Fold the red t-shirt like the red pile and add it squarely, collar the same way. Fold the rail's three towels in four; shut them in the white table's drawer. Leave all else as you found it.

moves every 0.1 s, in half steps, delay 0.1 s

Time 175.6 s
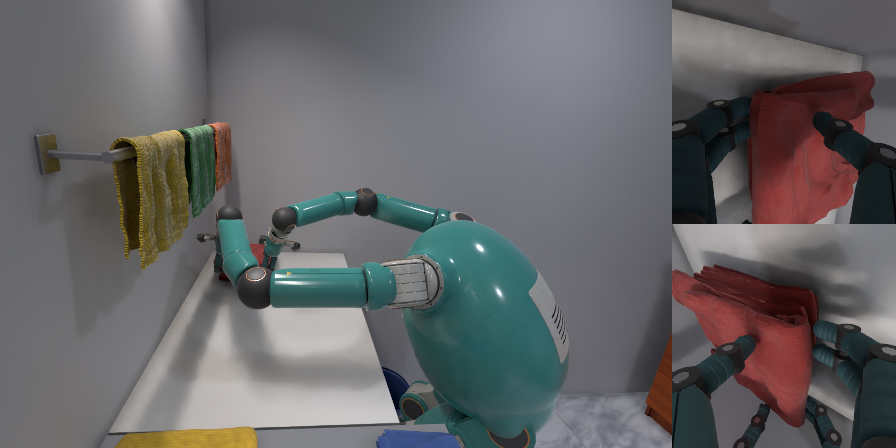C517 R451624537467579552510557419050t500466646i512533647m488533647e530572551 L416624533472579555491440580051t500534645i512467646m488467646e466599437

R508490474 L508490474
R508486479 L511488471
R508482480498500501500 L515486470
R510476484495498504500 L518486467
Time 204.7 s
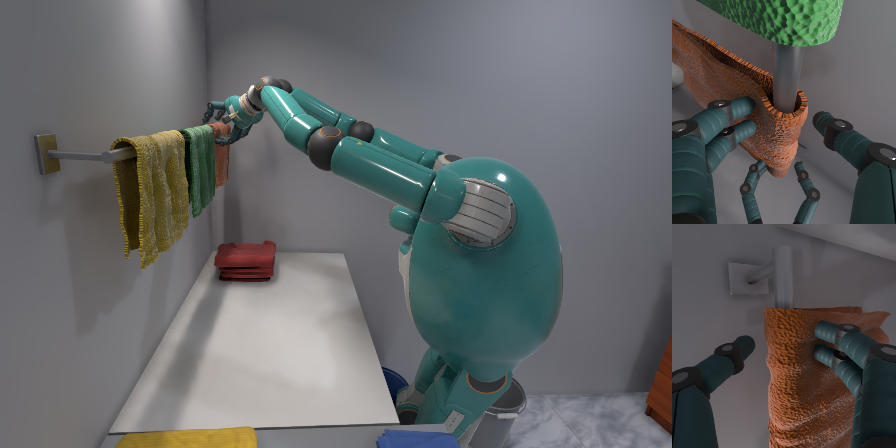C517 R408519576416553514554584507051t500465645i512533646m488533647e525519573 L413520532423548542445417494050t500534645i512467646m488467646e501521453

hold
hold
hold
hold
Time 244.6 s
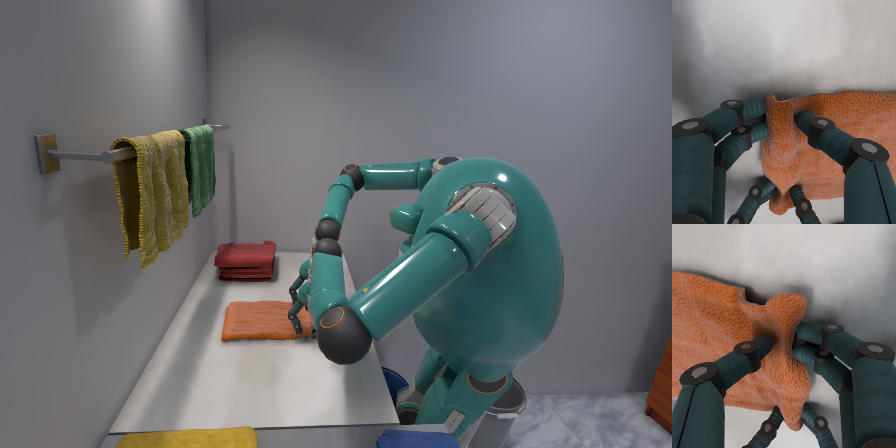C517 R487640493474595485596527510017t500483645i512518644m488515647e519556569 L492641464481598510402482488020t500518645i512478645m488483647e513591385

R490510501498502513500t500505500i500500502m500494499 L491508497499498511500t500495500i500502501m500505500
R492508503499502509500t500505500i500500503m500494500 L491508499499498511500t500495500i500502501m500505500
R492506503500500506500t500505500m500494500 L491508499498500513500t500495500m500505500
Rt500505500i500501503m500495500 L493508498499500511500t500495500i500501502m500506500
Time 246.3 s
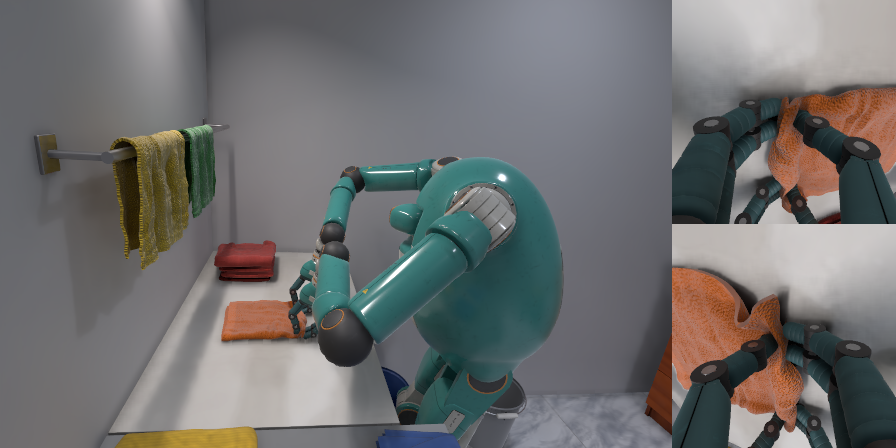C517 R485640493466593485593535510002t500487647i512507646m488506647e520557569 L490641464470595509405472487008t500515647i512491647m488489648e514591385

R487480498501500496500t500530482 L487478498t500471484i500519490m500523489
R487476498500500494500 L487474498501500496500t500471484i500519490
R485474501500500494500t500523487i500484492m500482490 L485474499t500478489i500514493m500516492
R487476500501500496500t500518491i500489495m500486493 L485476499501500497500t500484493i500509496m500511495
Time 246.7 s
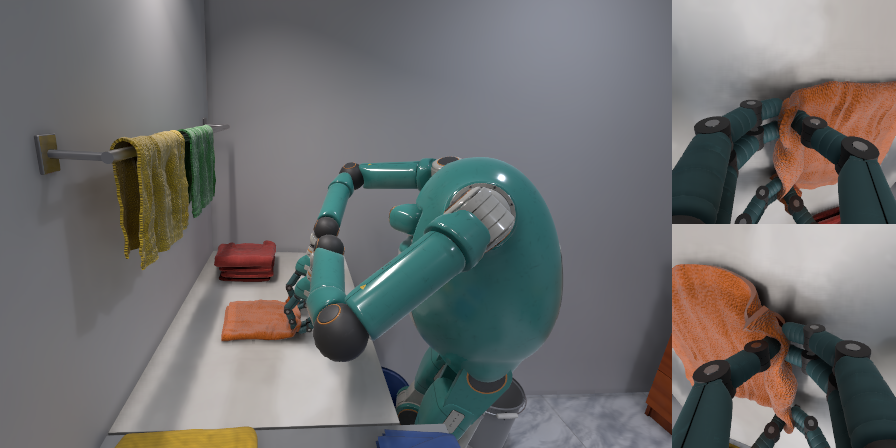C517 R482636493470594485594532510000t500490646i512506646m488505647e519553569 L487636464472596509404473487003t500513646i512492646m488493646e511589385

R487480498501500496500t500514493i500492496m500489495 L487476498501500497500t500485493
R489482497501500496500 L489480497499500496500
R493486498501500496500 L491486499
L496494499
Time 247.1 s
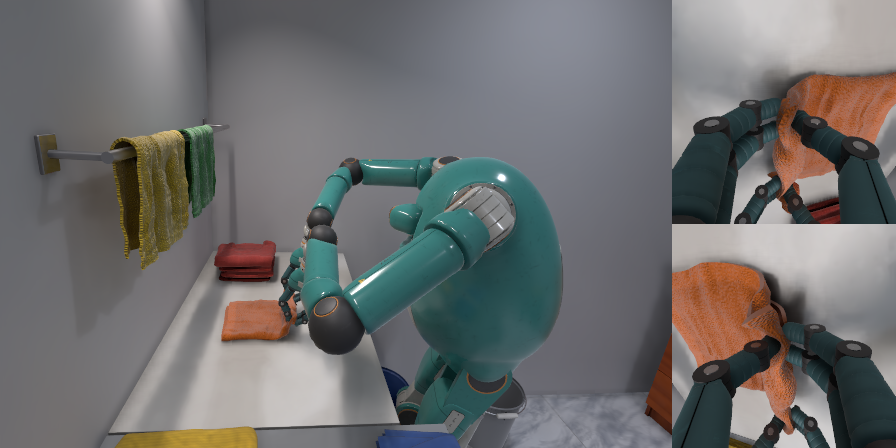C517 R479631493473595485595529510000t500490646i512506646m488505647e518550568 L484631463474596509404475487004t500513646i512491646m488492647e509585385

R498498501 L498498501
hold
hold
R493496498501500497500 L493496498501500497500
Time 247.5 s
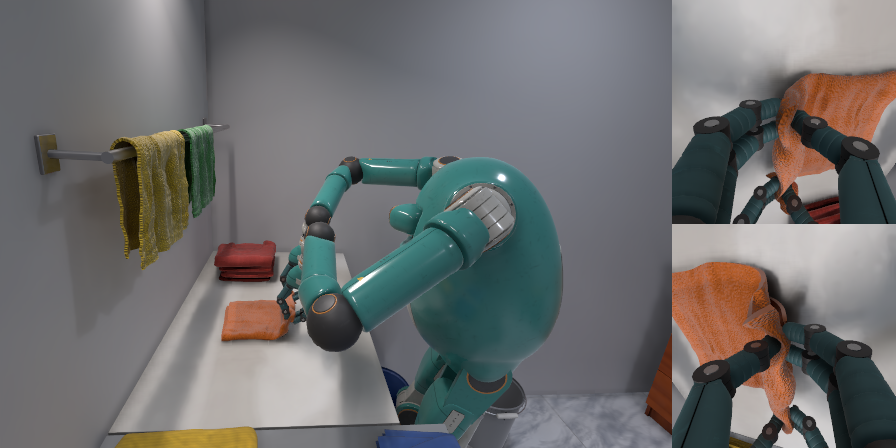C517 R479630493474595485596528510000t500490646i512507646m488506647e518549568 L483630463475596509404476487004t500513646i512491646m488492647e509585385

R485490499500500494500 L485490499502500493500
R480486498500500494500 L480488498501502491500
R480488498502500493500 L478488497501502491500
R476490497501500491500 L475488496501500491500
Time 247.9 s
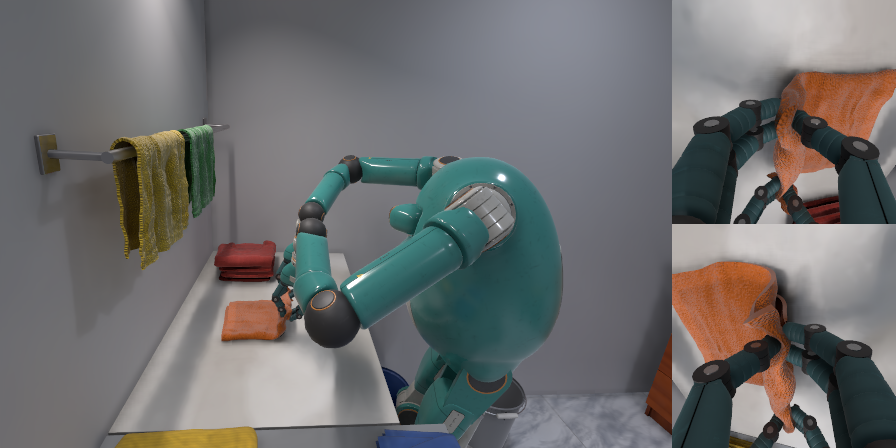C517 R476627492478596486597524510000t500490646i512507646m488506647e518548566 L480627463479597510403481488004t500513646i512491646m488492647e508583385

R473492496499498492500 L472490497501500491500
R469496496499498492500 L467496496501500491500m500511495
R465498495501500491500 L465500497501500489500
R461500496501500491500 L461500496501502489500
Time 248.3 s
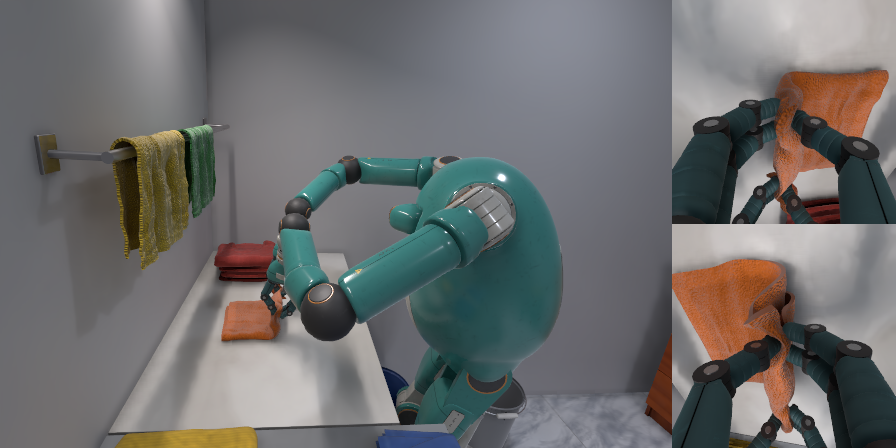C517 R470626491484598486598517511000t500490646i512507646m488506647e516548562 L473626462486599511402488487004t500513646i512491646m488492647e506581386

R460502494501500491500 L459500497503502489500
R463506495502500493500 L461504496503500489500
R463510495500500494500e491508461 L463508495501500489500
R465516497500500494500 L465516495501500489500
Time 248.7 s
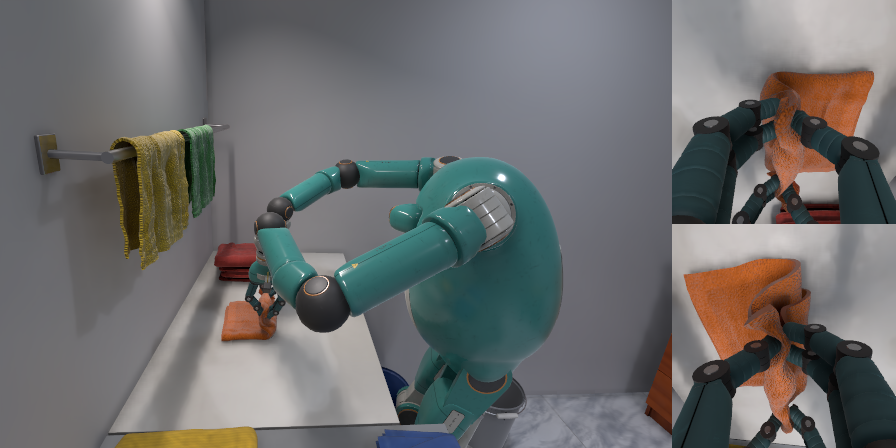C517 R461626490491599487599511511000t500490646i512507646m488506647e514550554 L465626461495599512401497488004t500513646i512491646m488492647e504579389

R468520498501500496500 L467520496501500489500
R474522498501500496500 L472522497501500491500
R476518497501500497500 L476520497500500494500
R480518496 L480520498501502496500
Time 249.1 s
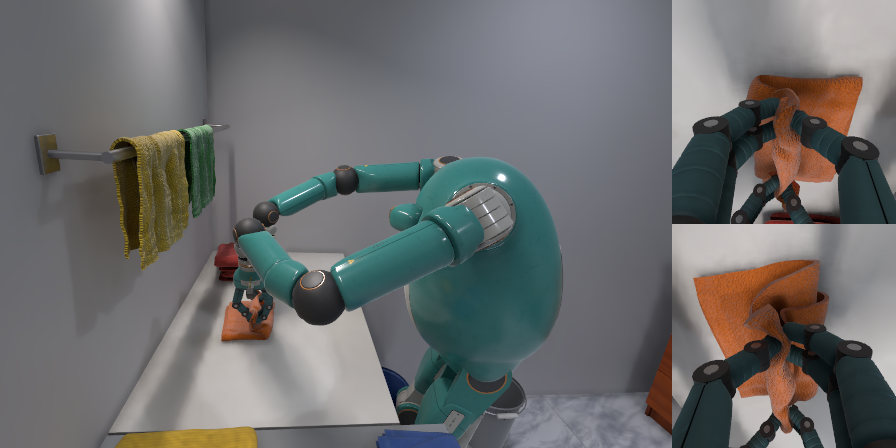C517 R455630490495599487599506511000t500490646i512507646m488506647e513554546 L458630460503599513401504488004t500512646i512490647m488492647e502578393

R482518497500500500500 L482518497501502496500
R485518499 L484518497501500496500
R487516500499500498500 L487516500
R493510498 L494510500499500498500
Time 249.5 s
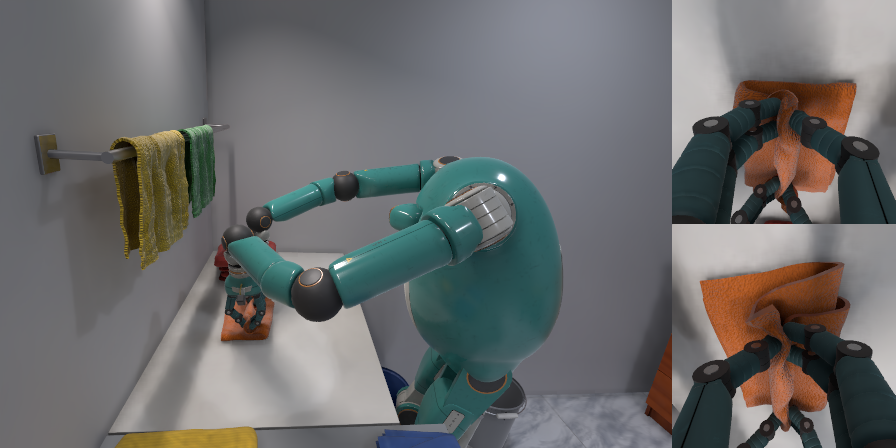C517 R451634489496599487599506512000t500490646i512507646m488506647e513557539 L454634460507599513401508489004t500512646i512490647m488492647e501579396

hold
hold
hold
R498502501501500502500t500511495i500494498m500492496 L497502499t500488495i500507497m500509496
R494500500t500497498i500507500m500506499 L493500498t500502498i500495499m500495499
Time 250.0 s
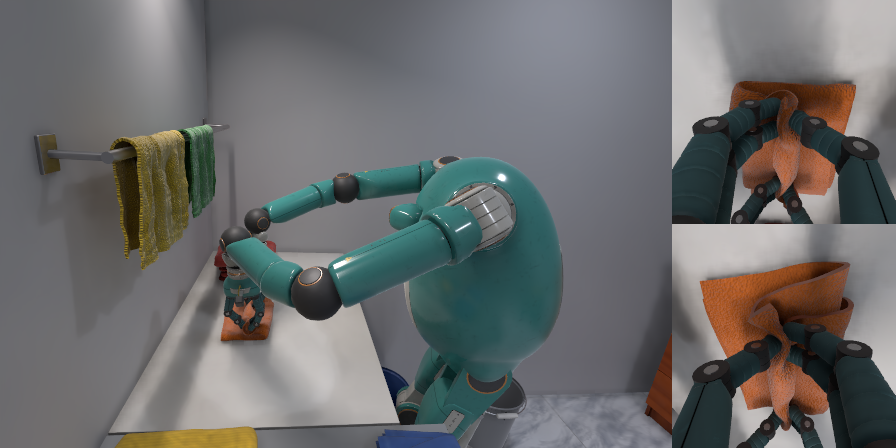C517 R450635489496599487599505512000t500490646i512507646m488506647e513559537 L454635460507599513401509489004t500512646i512490647m488492647e501579397

R492500501501500502500t500481500i500521501m500521500 L492500501501500502500t500516500i500482500m500481500
R493500498t500476500i500523501m500522500 L492500501t500521500i500478500m500477500
R493500498499500504500t500479500i500521500m500525499 L494500500t500519500i500480500m500479500
R493500498t500490500i500511500m500514499 L494500500501500502500t500510500i500490500m500489500
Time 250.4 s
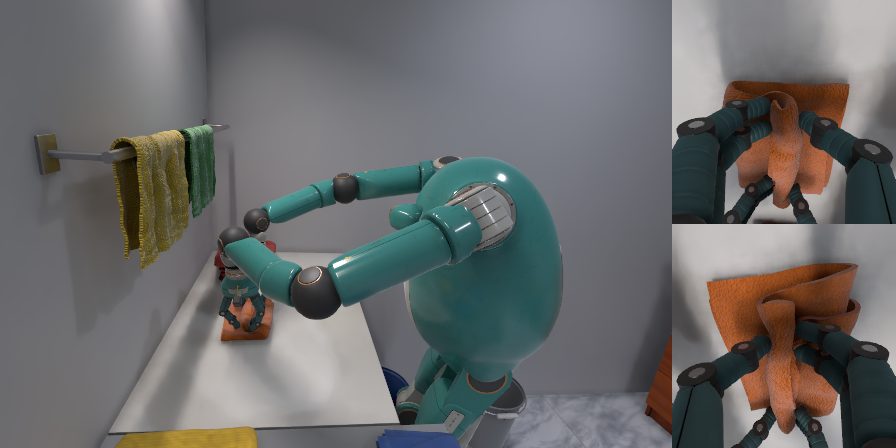C517 R449635489495599487599506512029t500475646i512522647m488521647e513559536 L452635460506599513401508489031t500525646i512477647m488477647e500578398

R494500500m500506500 L494500500t500503500m500496500
R494500500501500502500 L493500498
R493500498 L493500498499500503500
R493500498499500503500 L494500500
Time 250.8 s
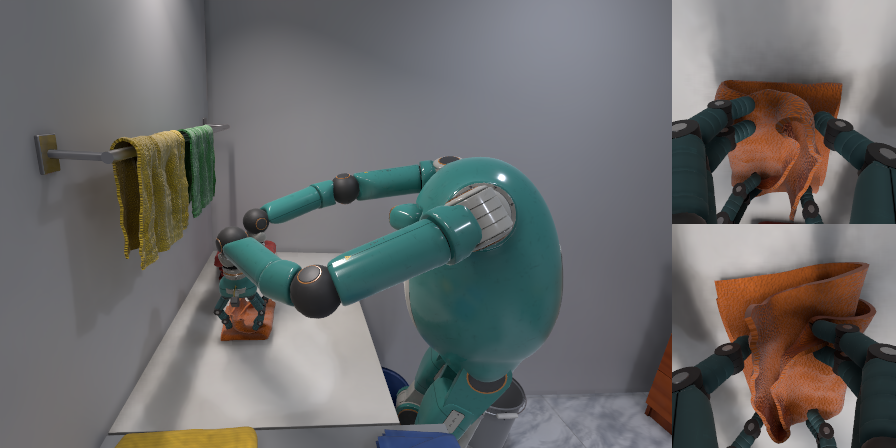C517 R448635489493599487599509512051t500465645i512533647m488534647e513559535 L451635459506599513401507489051t500534646i512467647m488467647e500578398

R494500500499500504500 L494500500
R494502500 L494500500501500502500
R493502498 L494500500
R493500498499500503500 L493500498
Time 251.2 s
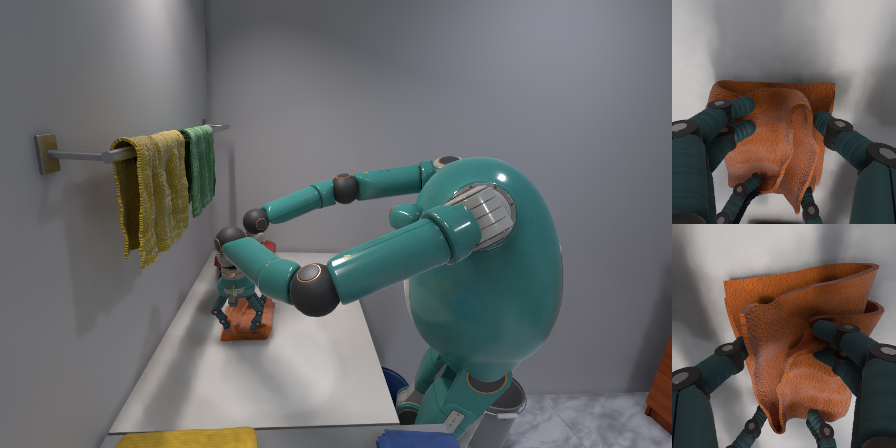C517 R446635489491599487599511512051t500465646i512533647m488533647e513559535 L450635459504599513401505489050t500534646i512467647m488467647e500578399

R494500500 L491500499501500502500
R494500500499502503500 L492500501499500503500
R493500498 L494500500
R494500500501500504500 L496500499
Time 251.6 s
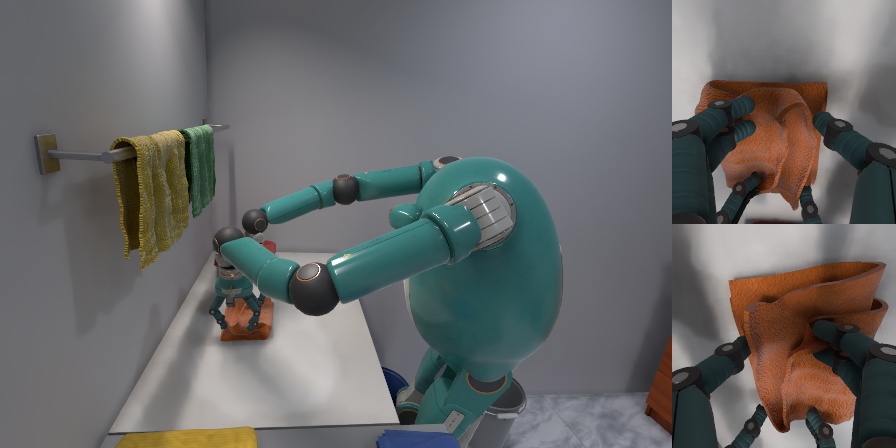C517 R445635488489598486599512511051t500465646i512533647m488533647e513559534 L448635459503599513401504489050t500534646i512467647m488467647e500577399

R496500499 L497500499
hold
hold
hold
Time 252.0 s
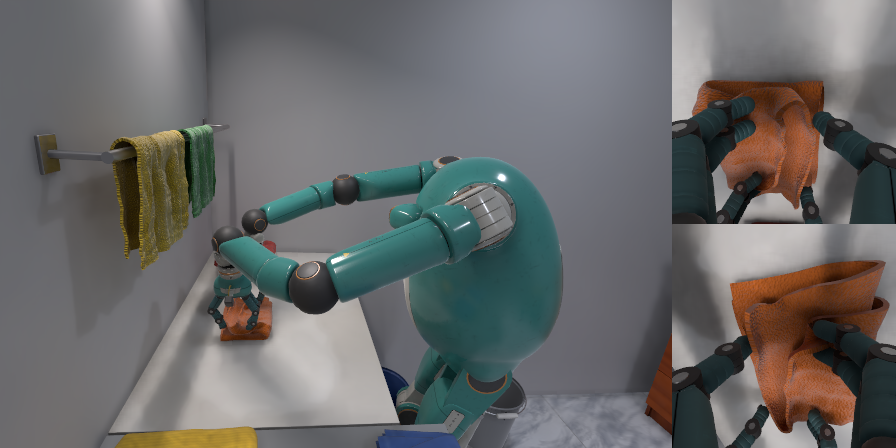C517 R444635488488598487598514511051t500465646i512533647m488533647e513559534 L447635459503599512401504489050t500534646i512467647m488467647e499577400

R496500499499500503500 L493502498501500502500
R491500499499500504500 L487502498499498504500
R487502500499500504500i500499499 L483500499500498506500
R487502498500500506500 L481500500500500506500
R487502498499500509500 L480500498500500506500
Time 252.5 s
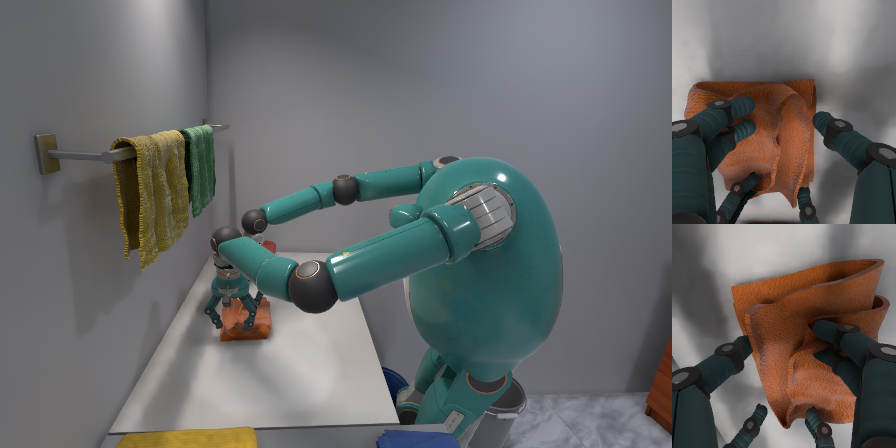C517 R442635488485598486598516511051t500465646i512533647m488533647e513560533 L445635459500599512401501488050t500534646i512467647m488467647e499577400

R484500497499500509500 L480500498498500507500
R483500499499502509500 L482498497499500509500
R482500497499500509500i500500501 L483498499499500509500
R482500497499500509500i500501501 L484496497499500509500
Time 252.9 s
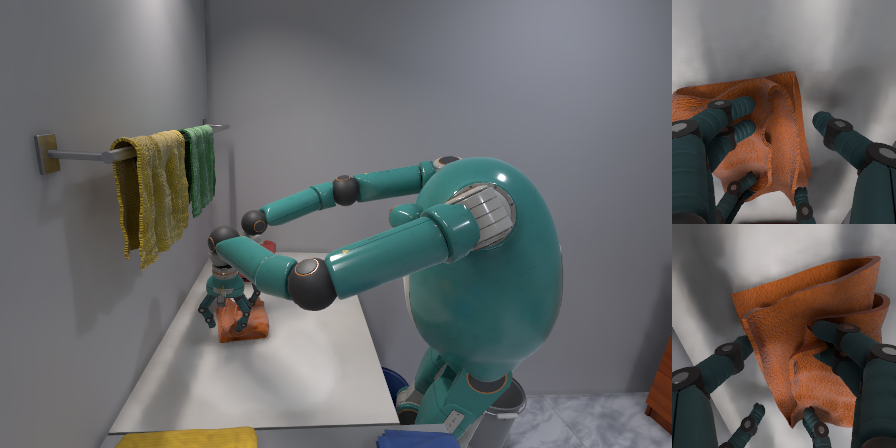C517 R438635488479597486597523510051t500465646i512532646m488533647e513560533 L440635458494599512401496488050t500534646i512467647m488467647e499576401

R484498497499500509500m500499500 L487494498499500509500
R485494499501502508500 L489494499500500506500
R487494500500502506500 L492496501500500506500
R489494499498500507500 L493496498500498506500
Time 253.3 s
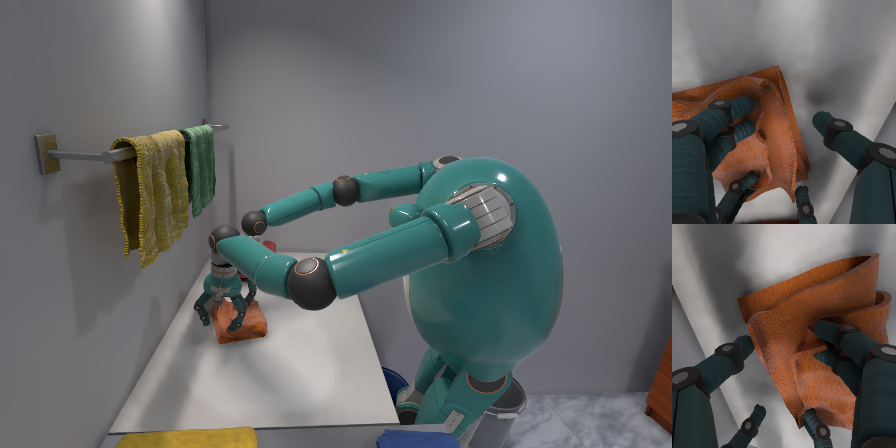C517 R435634487473595485595529510051t500465646i512533647m488533647e513560533 L437634458489599511401490488050t500534646i512467647m488467647e499575400

R491494499 L497494499499498504500
R497484499499500504500 L500482500499500504500
R504470499e494472521 L502472499498500507500
R507462502501500502500e494466527 L506464500499500509500
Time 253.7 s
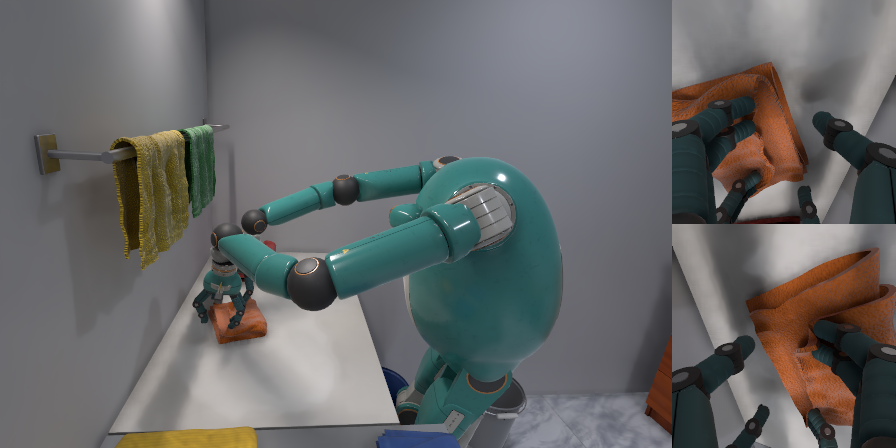C517 R433632487469594484594532509051t500465646i512533647m488533647e513559534 L436632458484598510402486487050t500534646i512467647m488467647e499575399

R509458501501500502500e497468528 L511460503499500509500
R512456504501500504500e497466535 L515456501501500508500
R515450508501502504500e501458540 L518450503501500510500
R525450511501502504500 L526452502501498510500
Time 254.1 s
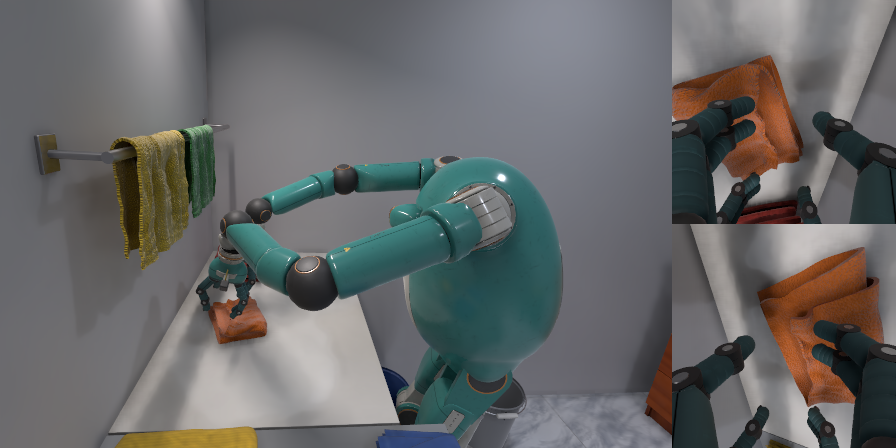C517 R435623487467593485593535510051t500465646i512533647m488533647e512551541 L438623458478597510403479488050t500534646i512467647m488467647e499572395

R530450513502500506500 L531450504502498512500
R531452517502500506500 L534450506502500512500
R533456518504500505500 L536456507501500510500
R534462520503500503500 L535462505501500508500
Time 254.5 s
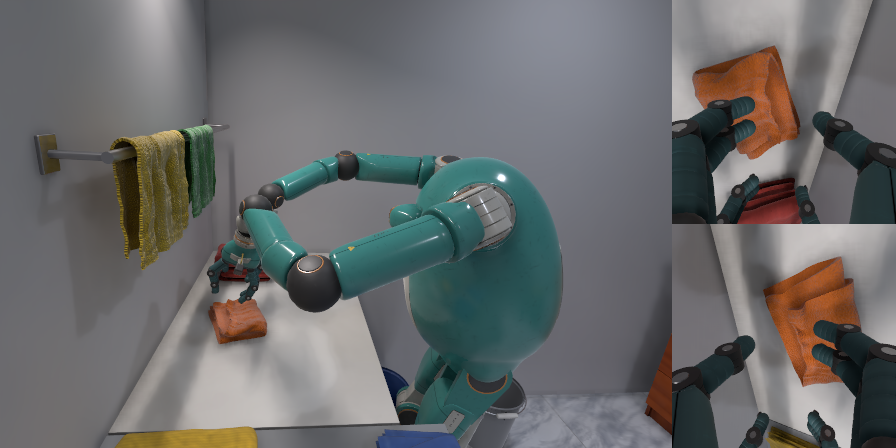C517 R441612490462592487592539509051t500465646i512533647m488533647e513542551 L445612459469594511406470486050t500534646i512467647m488467647e500570389

R533468518501502504500 L534468506501500508500
R531474517501502504500 L532474506502500506500
R526480515 L527478506501500504500
R513488508 L515488501
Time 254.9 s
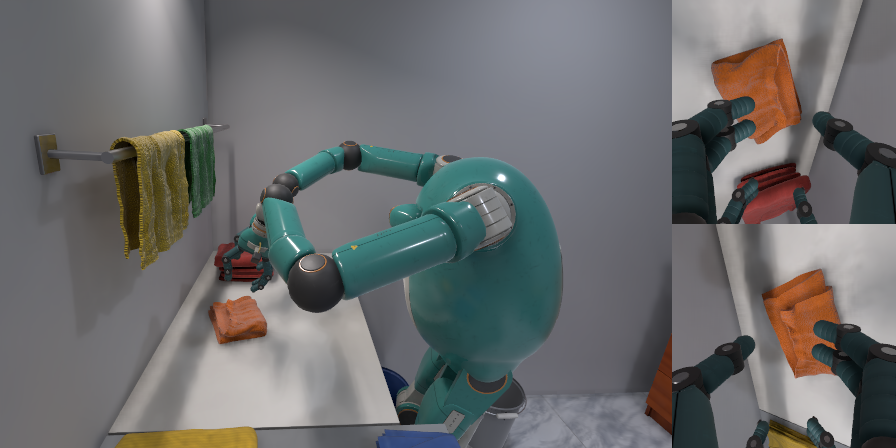C517 R448604495459591489590542509051t500465646i512533647m488533647e515535560 L452604461463592512408464486050t500534646i512467647m488467647e501568386

R503496503500500500500 L504496501501500502500
hold
hold
hold
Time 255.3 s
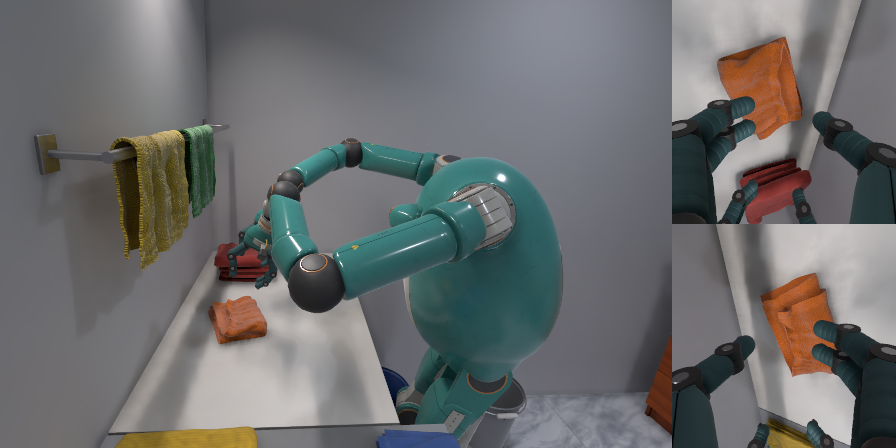C517 R450603496459590489590542509051t500465646i512533647m488533647e516534562 L454603461461591512408463486050t500534646i512467647m488467647e501568385

R501500502 L499500504 B500500501
R501500508500502500500 L499500509500502500500 B500500504
R502500514 L498502513500504500500 B500500507
R504500518500504500500 L499502517500504500500 B500500509
R503500522500506500500 L499500522500504500500 B500500511
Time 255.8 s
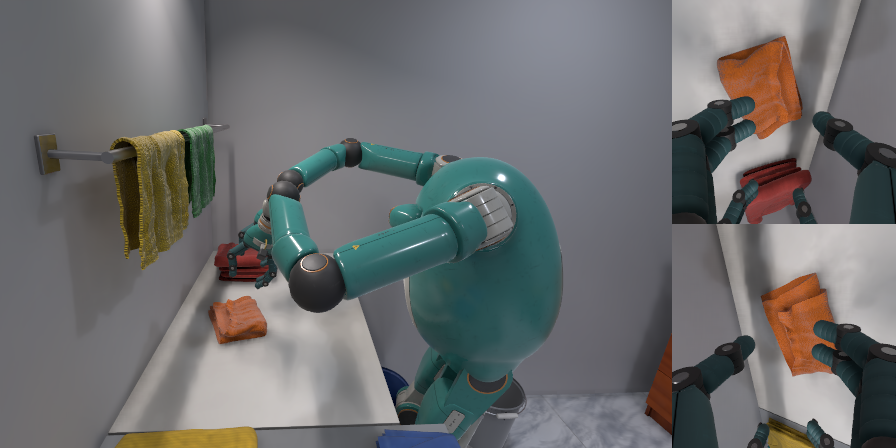C517 R450603496459590489590542510051t500465646i512533647m488533647e516533562 L454603461461591512408463486050t500534646i512467647m488467647e501568386

R505502528500506500500e508490516 L498500526500506500500 B500500514
R506502532500506500500 L497500530500506500500 B500500516
R507498534500506500500 L496500533500506500500 B500500518
R506500538500508500500 L497500537500508500500 B500500519
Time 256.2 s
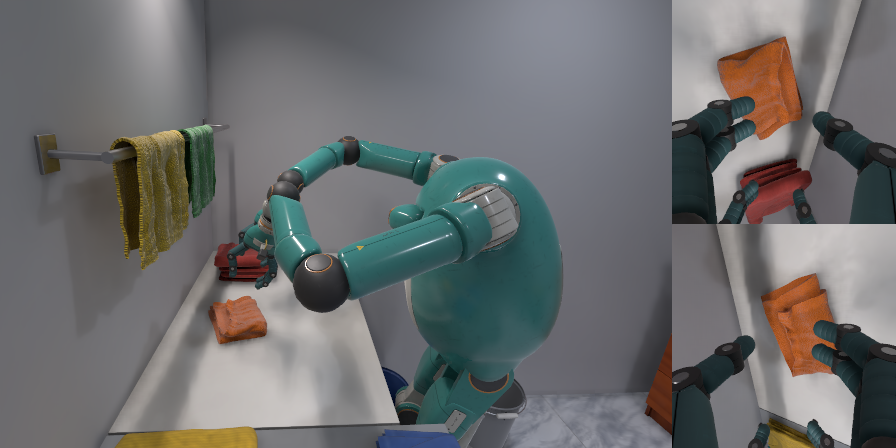C517 R450603496458590489590543509051t500465646i512533647m488533647e514532563 L454603461461591512408463486050t500534646i512467647m488467647e503568386

R507500540500508500500 L498500539500510500500 B500500520
R507500542500508500500 L497500541500510500500 B500500522
R507500542500508500500 L497500541500508500500 B500500523
R508500544502510499500 L497500541500508500500 B500500523
